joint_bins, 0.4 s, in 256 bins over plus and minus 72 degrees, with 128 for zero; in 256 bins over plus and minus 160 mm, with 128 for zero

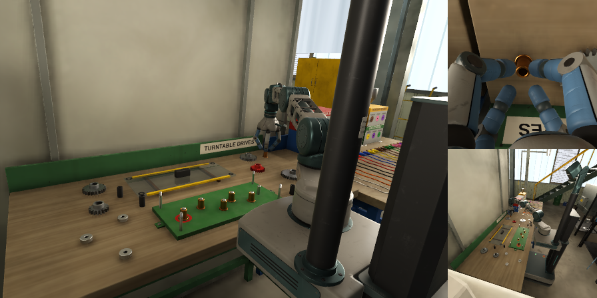R joints 46 -17 66 35 1 74 -76, 667 -397 54, 7 -5 -100, 70 71 2, 31, tips 0 -25 157, 24 0 157, 0 25 157, -25 0 157. Torso joints 586. Base. Camera -292 566 443, 77 -56 -30, -57 -82 6

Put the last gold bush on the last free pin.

131 124 131 129 128 123 129 38 128 131 128 125 128 127 128 125 127 132 128 127 128 128 128 128
